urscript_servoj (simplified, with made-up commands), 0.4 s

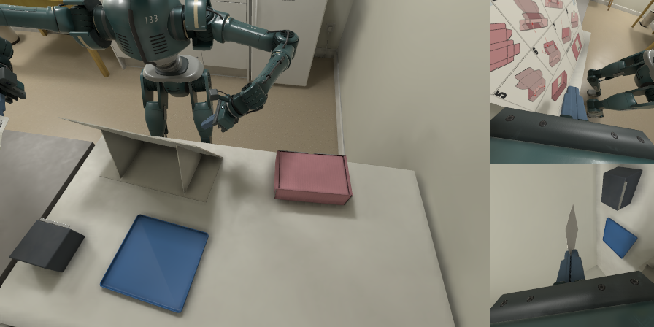R joints 127 58 -114 114 51 -34 -15, 585 -188 353, 89 34 -29, -33 8 -94, 0. L joints 72 74 -71 100 133 -76 106, 421 256 157, -5 -77 -64, -100 6 0, 0. Torso joints 329. Base. Camera 955 418 738, -55 -3 -83, -4 100 -1
right: servoj([2.2201, 1.0122, -1.9930, 1.9831, 0.8981, -0.6018, -0.2680])
right: rq_move(254)
left: servoj([1.2528, 1.2962, -1.2325, 1.7410, 2.3250, -1.3201, 1.8424])
left: rq_move(255)
set_torso([0.329])
set_base([0.000, 0.000, 0.0000])

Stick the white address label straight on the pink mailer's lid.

right: servoj([2.2187, 1.0096, -1.9926, 1.9800, 0.8977, -0.6008, -0.2678])
set_base([0.001, 0.022, 0.0000])
